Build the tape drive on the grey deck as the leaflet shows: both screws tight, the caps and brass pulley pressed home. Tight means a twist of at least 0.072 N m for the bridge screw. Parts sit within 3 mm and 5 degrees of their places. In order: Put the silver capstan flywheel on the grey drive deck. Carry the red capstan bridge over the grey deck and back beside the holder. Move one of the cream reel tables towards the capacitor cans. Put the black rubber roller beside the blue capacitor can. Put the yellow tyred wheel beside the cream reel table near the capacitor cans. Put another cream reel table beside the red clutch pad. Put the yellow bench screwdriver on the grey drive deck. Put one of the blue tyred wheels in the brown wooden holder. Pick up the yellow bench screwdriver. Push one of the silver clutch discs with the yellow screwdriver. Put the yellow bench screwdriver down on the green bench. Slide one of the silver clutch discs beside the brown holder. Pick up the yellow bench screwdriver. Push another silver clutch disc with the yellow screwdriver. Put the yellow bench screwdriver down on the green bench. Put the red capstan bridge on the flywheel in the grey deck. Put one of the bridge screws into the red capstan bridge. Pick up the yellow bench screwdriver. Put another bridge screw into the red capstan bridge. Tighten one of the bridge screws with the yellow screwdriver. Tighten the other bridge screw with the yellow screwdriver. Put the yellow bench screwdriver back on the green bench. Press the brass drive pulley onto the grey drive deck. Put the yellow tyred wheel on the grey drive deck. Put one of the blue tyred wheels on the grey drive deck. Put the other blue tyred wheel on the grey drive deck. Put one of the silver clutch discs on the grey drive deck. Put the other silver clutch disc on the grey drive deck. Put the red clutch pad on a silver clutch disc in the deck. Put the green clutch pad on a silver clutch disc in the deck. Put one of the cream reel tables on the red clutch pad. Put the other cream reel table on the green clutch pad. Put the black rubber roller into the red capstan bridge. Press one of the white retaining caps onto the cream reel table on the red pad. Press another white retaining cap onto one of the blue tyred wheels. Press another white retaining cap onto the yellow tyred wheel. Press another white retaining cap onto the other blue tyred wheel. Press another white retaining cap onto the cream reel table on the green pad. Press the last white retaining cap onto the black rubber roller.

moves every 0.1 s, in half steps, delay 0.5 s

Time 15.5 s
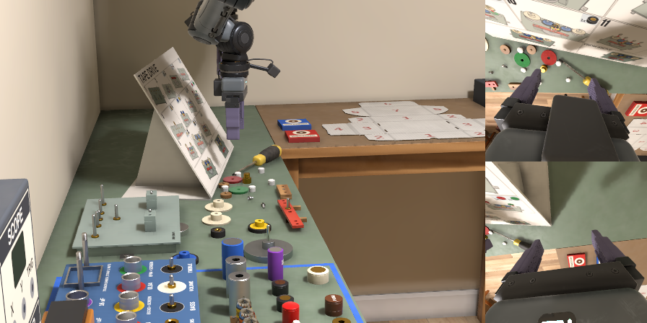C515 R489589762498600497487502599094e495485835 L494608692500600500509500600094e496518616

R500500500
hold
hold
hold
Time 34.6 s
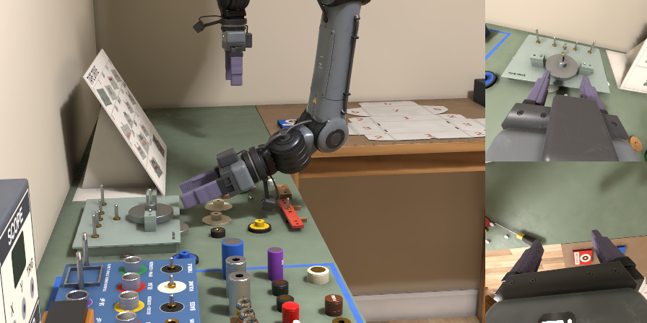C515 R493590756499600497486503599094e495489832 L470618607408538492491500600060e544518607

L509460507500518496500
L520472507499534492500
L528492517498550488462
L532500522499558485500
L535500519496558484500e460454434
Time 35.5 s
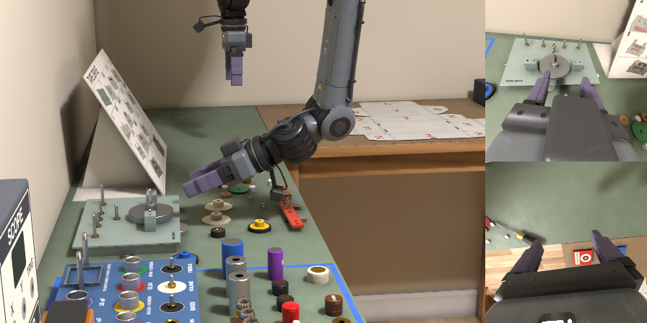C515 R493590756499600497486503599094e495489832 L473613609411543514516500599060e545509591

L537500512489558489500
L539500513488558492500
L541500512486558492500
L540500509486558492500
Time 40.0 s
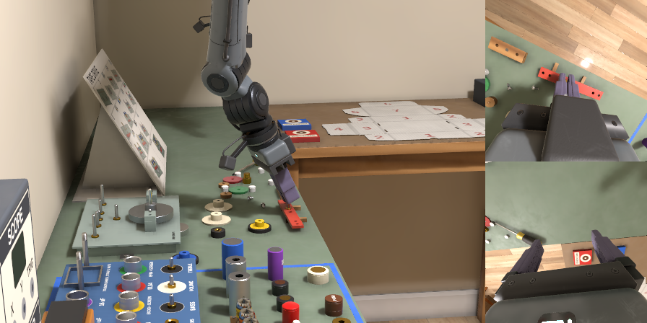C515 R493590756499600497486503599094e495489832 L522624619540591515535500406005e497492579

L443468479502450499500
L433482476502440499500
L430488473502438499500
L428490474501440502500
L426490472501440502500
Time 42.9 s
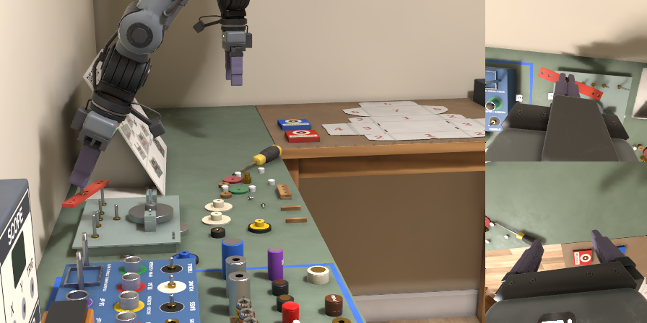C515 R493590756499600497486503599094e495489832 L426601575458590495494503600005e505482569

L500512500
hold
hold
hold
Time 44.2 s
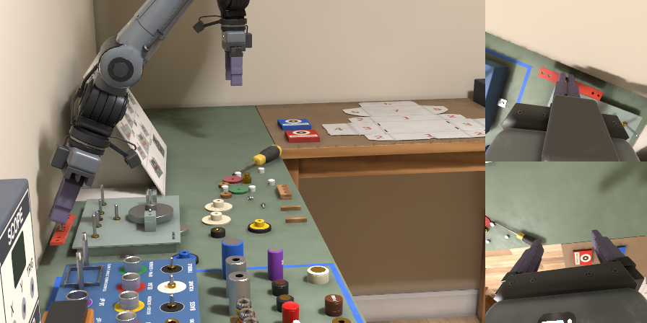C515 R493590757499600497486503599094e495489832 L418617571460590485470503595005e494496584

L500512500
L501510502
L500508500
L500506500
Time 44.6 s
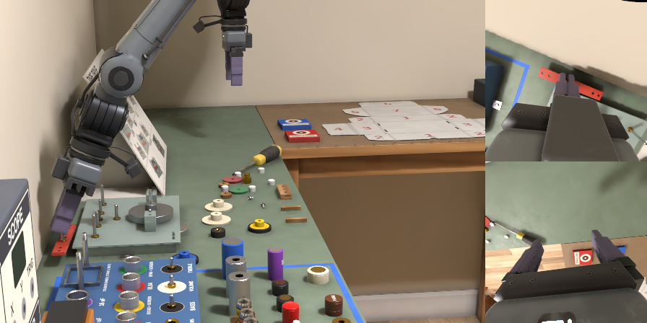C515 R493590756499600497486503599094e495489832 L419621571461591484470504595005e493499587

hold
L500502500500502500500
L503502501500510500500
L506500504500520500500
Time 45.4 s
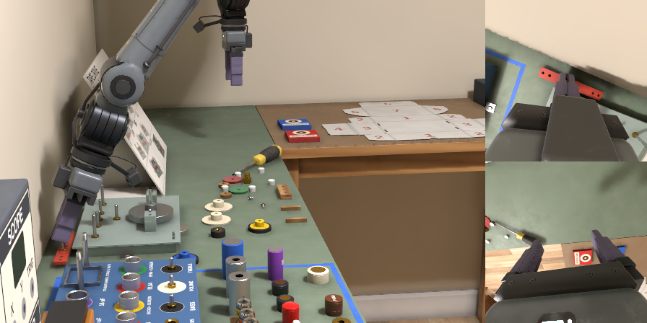C515 R493590756499600497486503599094e495489832 L419625572461591484471504596005e491502591

L503500507500524500500
L504500509502524499500
L504500511500524500500
L505498513500524500500
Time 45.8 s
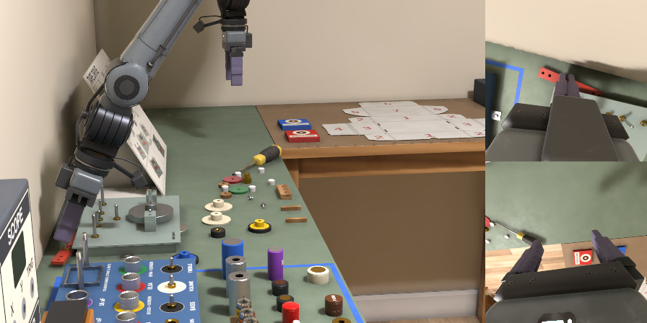C515 R493590756499600497486503599094e495489832 L420625573459591491486504599005e492501590

L503500514500524500500
L500500513500524500500
L501500515500524500500
L501500515500524500500
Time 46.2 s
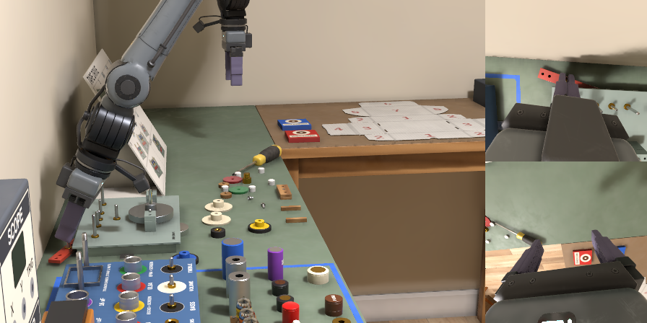C515 R493590756499600497486503599094e495489832 L420625575458591500507503600005e491500590

L501500515500524500500
L499500515500524500500
L502500516500524500500
L503500518500524500500
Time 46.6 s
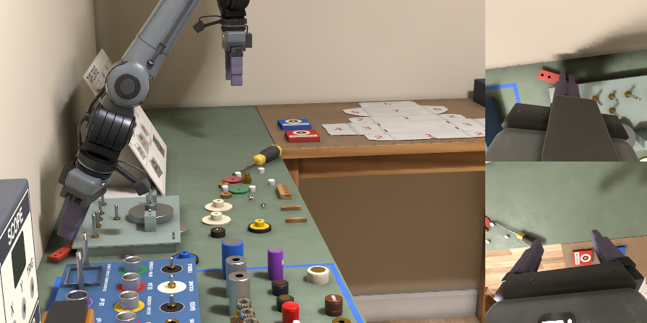C515 R493590756499600497486503599094e495489832 L421625577458591507523503597005e491500590

L503500518499520498500
L500500517499516498500
L499500520500510500500
L499500520
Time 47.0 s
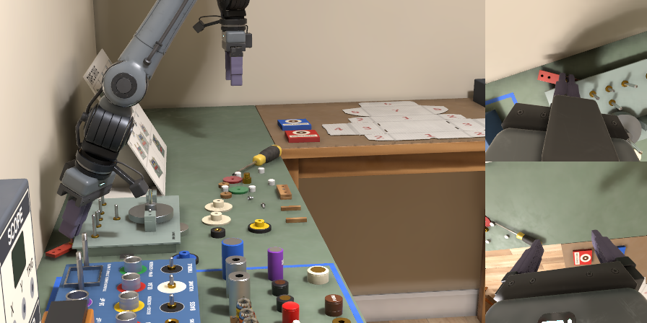C515 R493590756499600497486503599094e495489832 L421625581460591514541504591005e489500591

L499500520
L498500518
L499500520
L499500520
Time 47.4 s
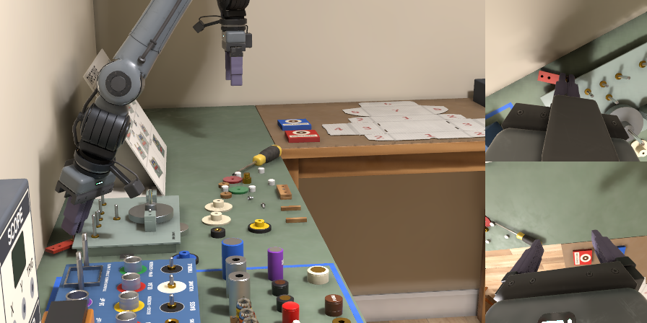C515 R493590756499600497486503599094e495489832 L421625585463591520554504584005e487499592

L498500518
L500500517e494494496
L498500507500490500500
L498500494502480499500
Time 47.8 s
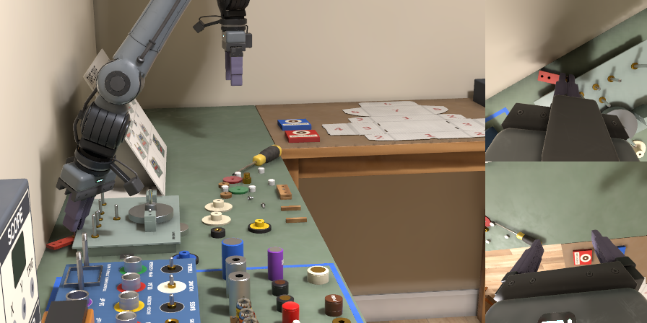C515 R493590756499600497486503599094e495489832 L421625590463591520556504583005e487499591

L498500484500472500500
L499500479500470500500
L499500479500468500500
L500500478500468500500
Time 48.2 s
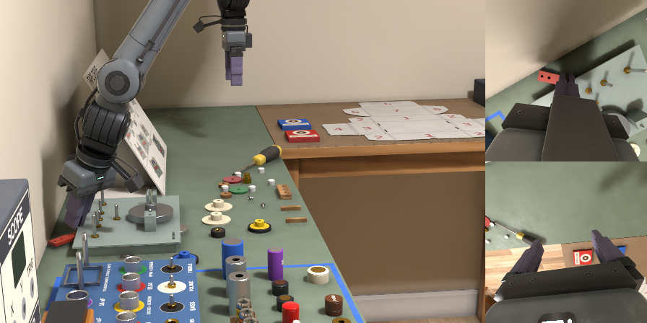C515 R493590756499600497486503599094e495489832 L420625593463591520556504583005e487498590

L501500480500468500500
L500500483500468500500
L496500484500468500500
L492500486500468500500
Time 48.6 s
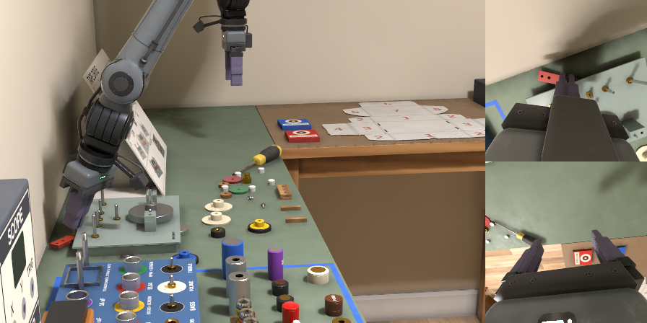C515 R493590756499600497486503599094e495489832 L420625591460591513538503592005e489498589

L487500488498468501500
L483498489498470501500
L485498493500478500500
L490500495500486500500
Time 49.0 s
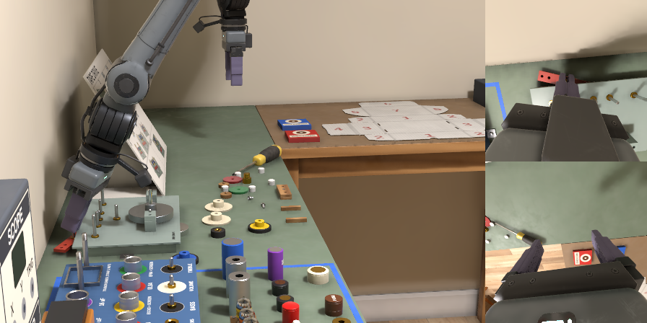C515 R493590756499600497486503599094e495489832 L420625586458591502511503599005e492499588

L495500498500492500500
hold
L500500500
hold
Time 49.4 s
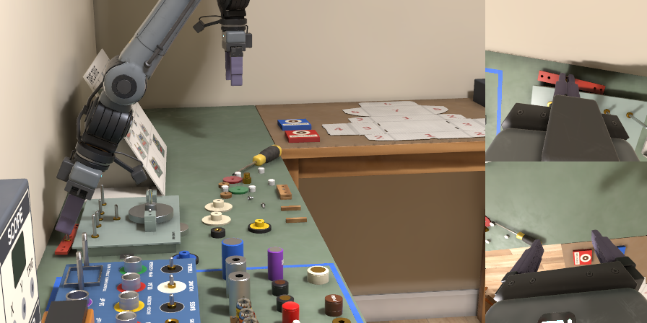C515 R493590756499600497486503599094e495489832 L417625583459591491488504599005e491501591

hold
hold
L505500485500510500500
L511500472501520497500
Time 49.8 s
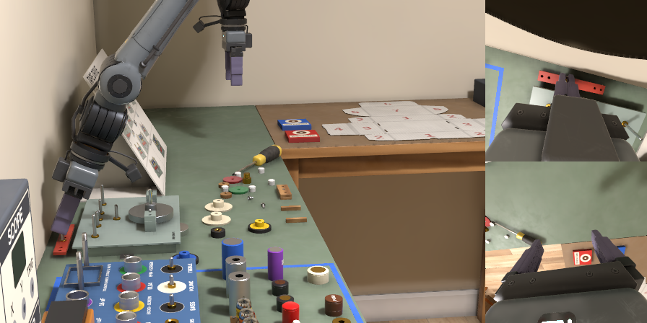C515 R493590756499600497486503599094e495489832 L416625582459591489483504598005e490502592

L514498465501522497500
L511498468499524498500
L510500475499524498500
L507500485499524498500
L506500498499524498500
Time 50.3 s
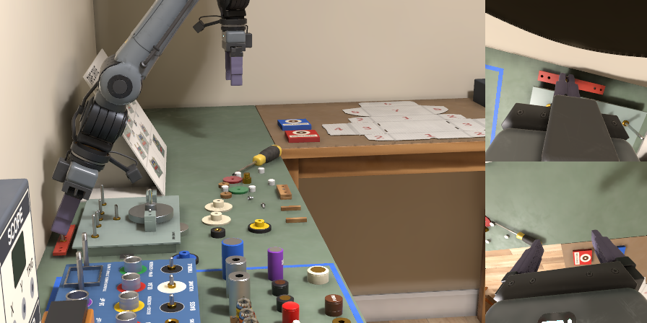C515 R493590757499600497486503599094e495489832 L416625582459591491486504599005e490501591

L505500507500524500500
L504500509500524500500
L504500511500524500500
L503500514500524500500
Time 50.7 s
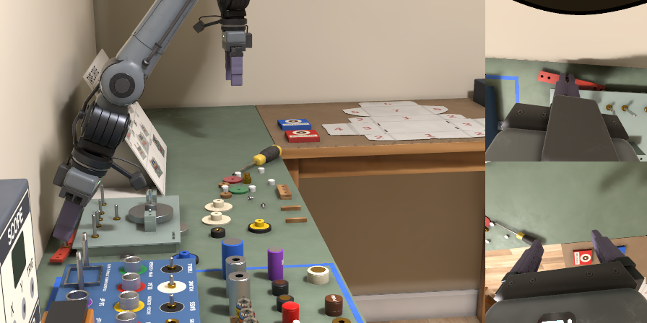C515 R493590756499600497486503599094e495489832 L419625575460592498504504600005e490500591

L502500512500524500500
L502500512500524500500
L501500515500524500500
L499500515500524500500
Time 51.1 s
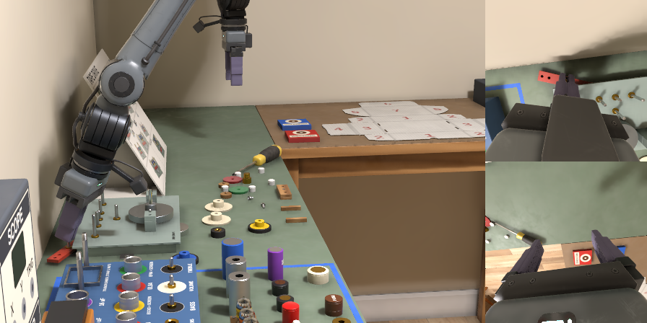C515 R493590756499600497486503599094e495489832 L420625576461592506525504597005e489500591

L499500515500524500500
L502500516500524500500
L504500516500522500500
L503500518502522499500
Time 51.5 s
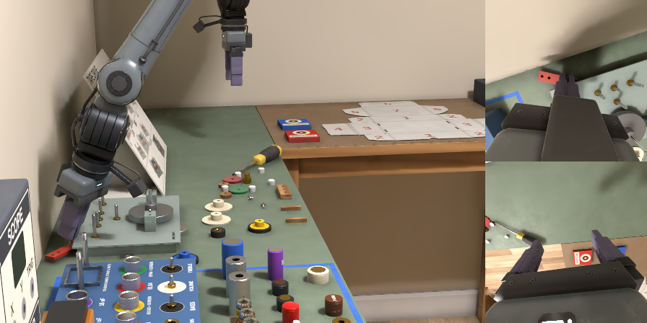C515 R493590756499600497486503599094e495489832 L421625578462592513541504591005e488500592

L501500519502520499500
L499500520500512500500
L501498519
L499500520500502500500
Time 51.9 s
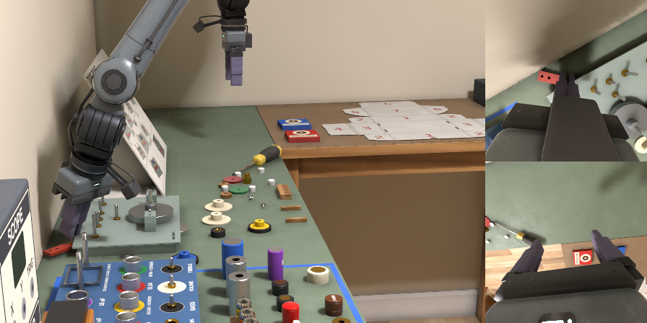C515 R493590756499600497486503599094e495489832 L421625582465592519557504582005e486500594

L499500520
L500500522
L499500520e495490491
L499500520e493490494
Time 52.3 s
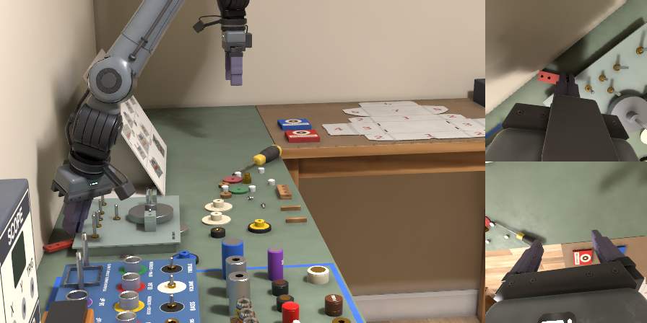C515 R493590756499600497486503599094e495489832 L421625586469592525568504573005e484500595

L500500517500498500500
L498500507500490500500
L499500496499482498500
L497500486500474500500
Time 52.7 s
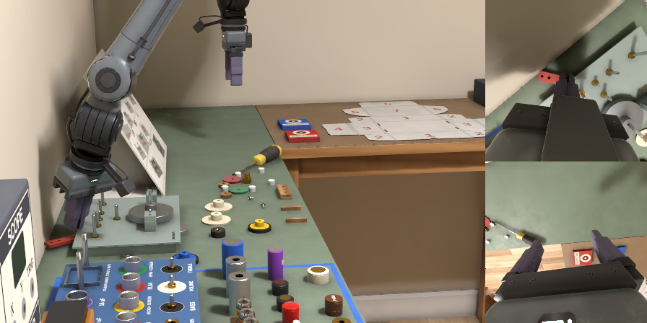C515 R493590756499600497486503599094e495489832 L421625590469592525569504573005e484499594

L497500480500470500500
L500500478500468500500
L499500479500466500500
L499500481500466500500
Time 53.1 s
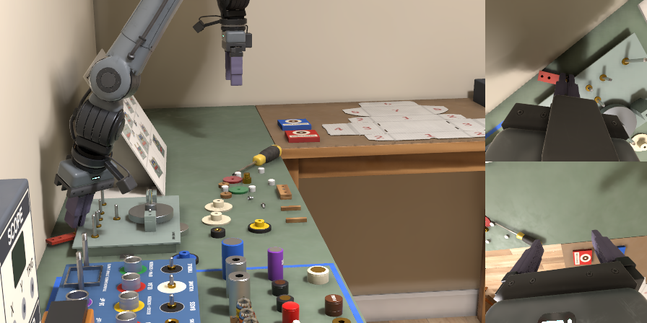C515 R493590756499600497486503599094e495489832 L421625593468592524566504575005e484498592

L500500483500468500500
L498500484500468500500
L494500483500468500500
L487500488500468500500
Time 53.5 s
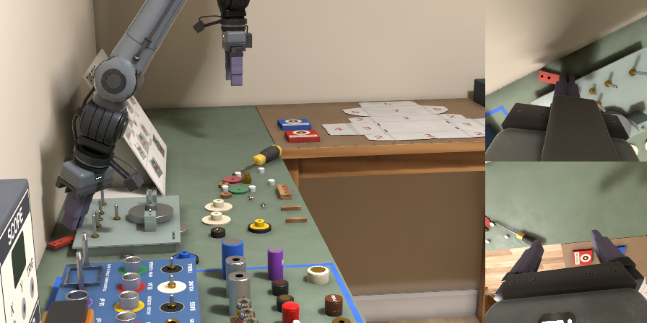C515 R493590756499600497486503599094e495489832 L420625589463592515545504589005e487498590

L481500490500470500500
L485498493500476500500
L490498495500484500500
hold
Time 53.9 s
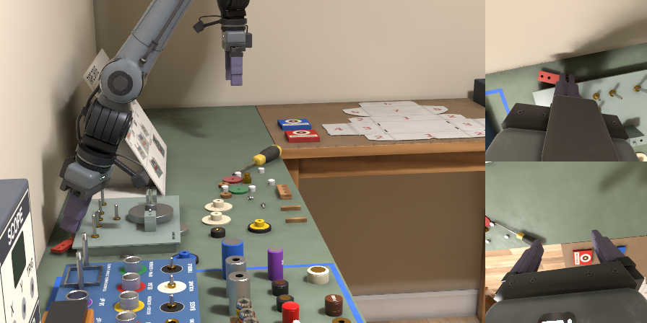C515 R493590756499600497486503599094e495489832 L420625585461592505521504598005e489499589

L497500499
hold
hold
hold
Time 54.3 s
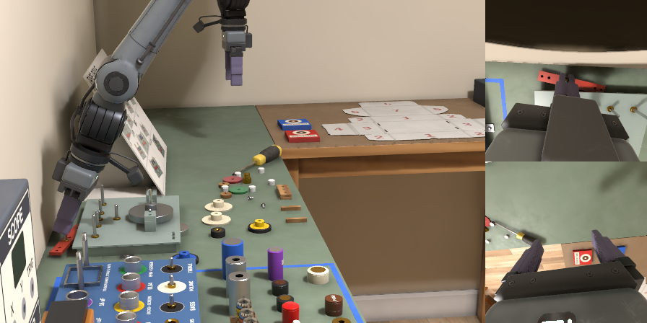C515 R493590756499600497486503599094e495489832 L417625583461592498502504600005e489500591

L500498500500488500500
L502496499500476500500
L504484500500480500500
L504472499500490500500
L501466497e509472467
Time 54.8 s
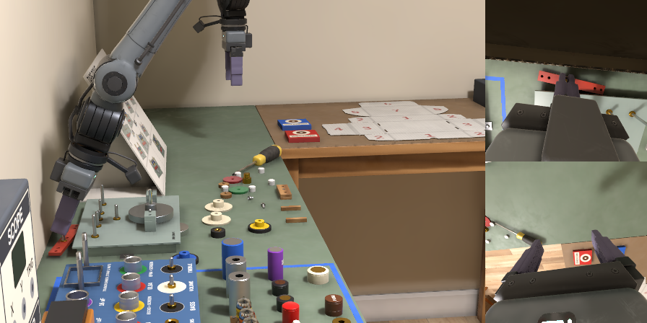C515 R493590756499600497486503599094e495489832 L416625583461592496499504600005e488500592

L500464500
L500450500
L504436500500502500500
L515426505500514500500
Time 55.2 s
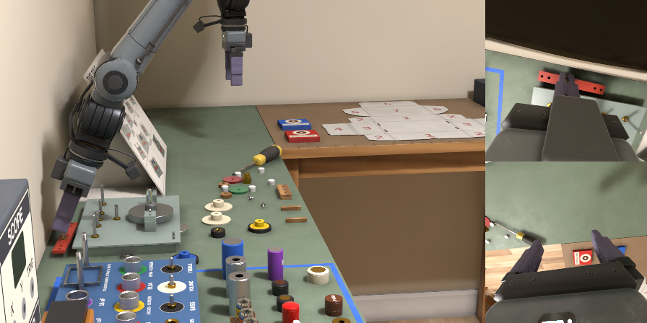C515 R493590757499600497486503599094e495489832 L417623583461592491486504599005e491498588

L529426515500528500500
L546450521502544499500
L562480528502556499500
L570498531502560499500e525468476
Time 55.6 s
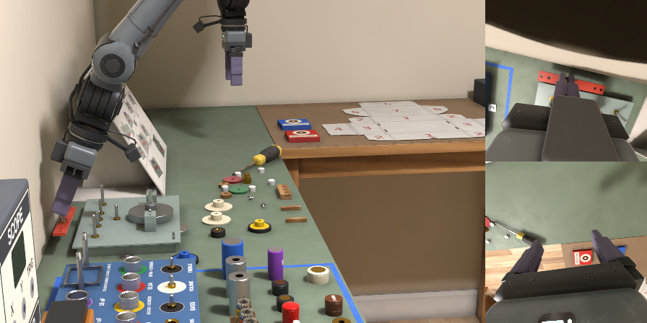C515 R493590757499600497486503599094e495489832 L417613583461592491486504599005e494490579

L570504531502560499500
L566504528501560502500
L569506530500560500500
L571506529502560499500
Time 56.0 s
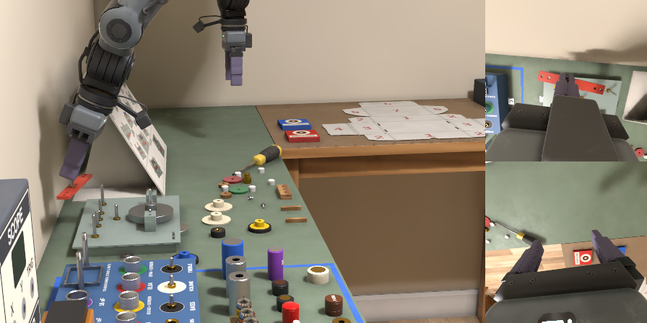C515 R493590756499600497486503599094e495489832 L425599586461592501512504599005e503480568

L571504529502560499500
L573504528499558498500
L573504528499560498500
L570504527502560499500
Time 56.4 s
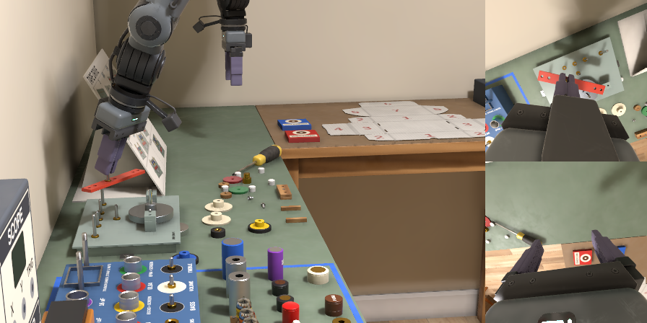C515 R493590756499600497486503599094e495489832 L438600592464592517550503586005e507475566

L569504525502560499500
L574506526499560498500
L574506526499560498500
L573504524500560500500e487496500
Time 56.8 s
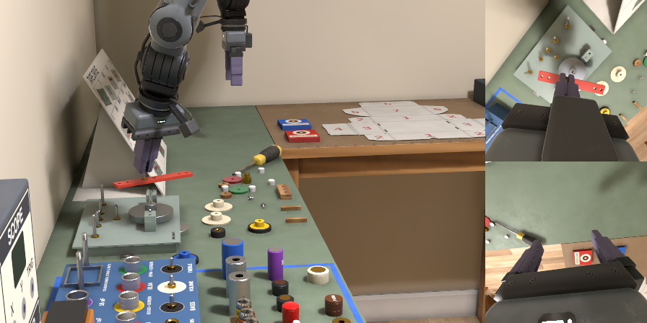C515 R493590756499600497486503599094e495489832 L457601600478592533587503550005e510472564

L573504524500560500500
L572504522499560498500
L573504524499560498500
L570504523500560500500
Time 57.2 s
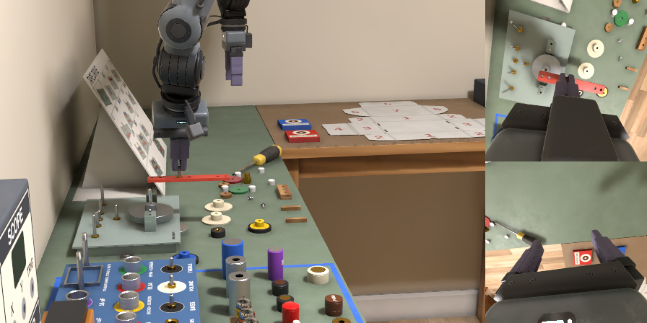C515 R493590756499600497486503599094e495489832 L471602604494592539599502511005e510472563

L572504520499560498500
L572504520499560498500
L570504521500560500500
L572506520500560500500e478516515
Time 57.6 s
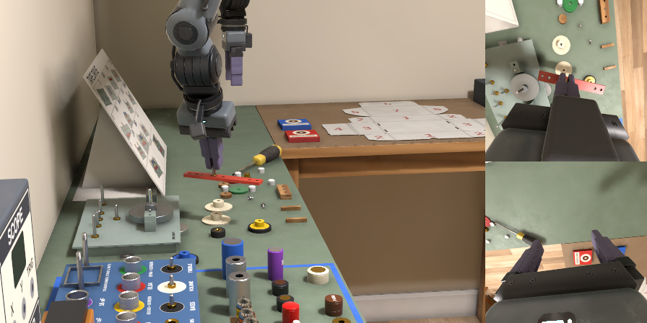C515 R493590756499600497486503599094e495489832 L489603610514592536592501460005e507472564

L568510517499556498500
L557526515499548498500
L545544513500538500500
L526554507498524501500
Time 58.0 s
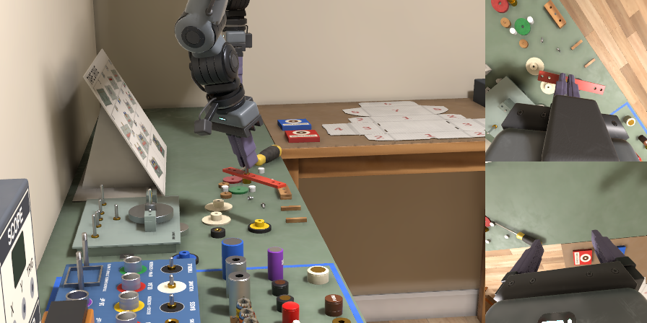C515 R493590756499600497486503599094e495489832 L505604615530592526564501423005e504475566

L511554502498512501500
L503542501
L500524500500500500500
L500510500
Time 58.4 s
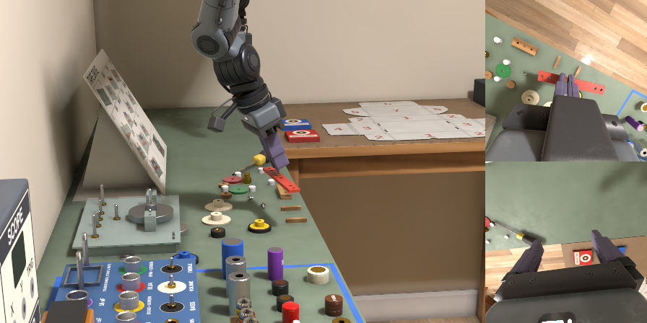C515 R493590756499600497486503599094e495489832 L519609618538592512528501404005e498482572

hold
L500500500
hold
hold
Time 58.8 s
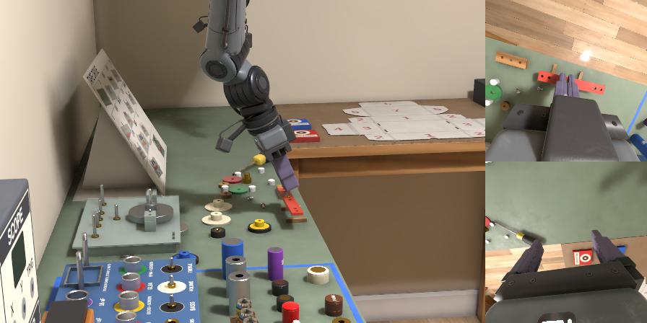C515 R493590756499600497486503599094e495489832 L522619619539592508520500402005e497489577

L499512498500498496500
L497520499502498493500
L497518503
L500512500500500500517
hold
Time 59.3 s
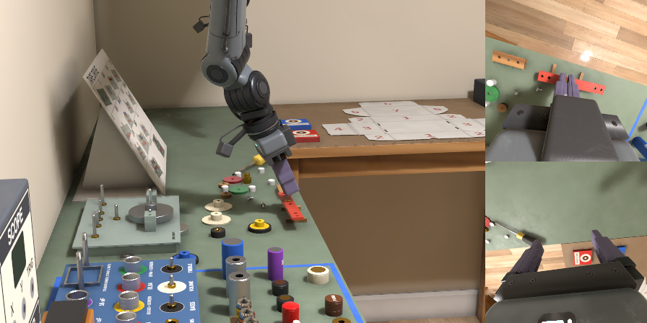C515 R493590756499600497486503599094e495489832 L522620619539592508520500402005e497490577

hold
hold
hold
hold
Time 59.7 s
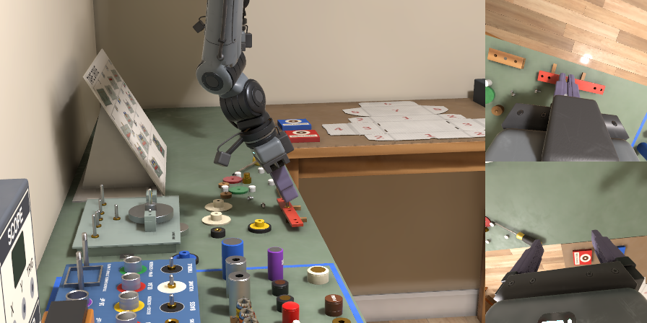C515 R493590756499600497486503599094e495489832 L522624619541591509521500402005e496493580

L500498500499498498500
L497480497501492497500
L492462495502482495500
L486470486504464488500
